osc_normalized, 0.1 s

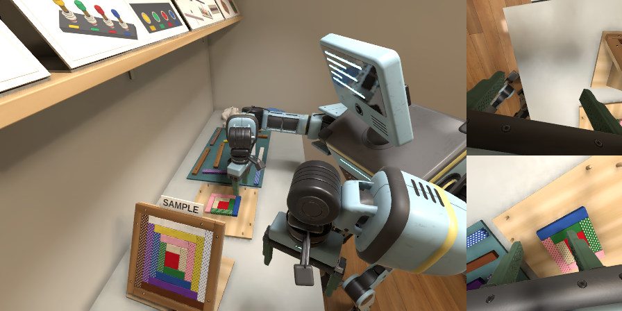R 516 -210 89, 0 0 -100, 76 65 0, 64. L 580 210 226, 0 -1 -100, 60 -80 0, 110. Base. Camera 779 404 666, -30 -78 -55, -92 38 -3

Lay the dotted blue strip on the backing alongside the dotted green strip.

[-0.061, -0.050, 0.000, -0.002, -0.001, -0.163, 0.43, 0.000, 0.000, 0.000, 0.000, 0.000, 0.000, -1.00, 0.000, 0.000, 0.000]
